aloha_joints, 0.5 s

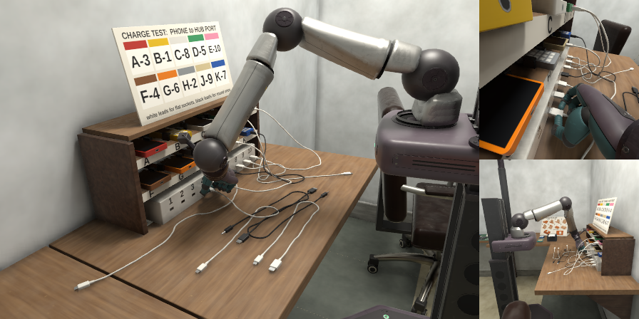R joints -9 72 35 82 95 -81 12, 584 136 22, 49 -10 -87, -20 -98 0, 4, tips 17 33 106, 18 60 108, 7 45 63, -10 43 56, -22 41 51. Torso joints 743. Base. Camera 112 922 479, 40 -84 -37, -91 -41 -5
[-0.155, 1.250, 0.615, 1.429, 1.659, -1.409, 0.218, 0.04, 0.017, 0.033, 0.106, 0.018, 0.060, 0.108, 0.007, 0.045, 0.063, -0.010, 0.043, 0.056, -0.022, 0.041, 0.051, 0.743, 0.000, 0.000, 0.000]

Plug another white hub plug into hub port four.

[-0.158, 1.268, 0.615, 1.370, 1.680, -1.429, 0.202, 0.00, 0.021, 0.055, 0.094, 0.023, 0.039, 0.094, 0.007, 0.045, 0.063, -0.010, 0.043, 0.055, -0.021, 0.042, 0.051, 0.743, 0.000, 0.000, 0.000]
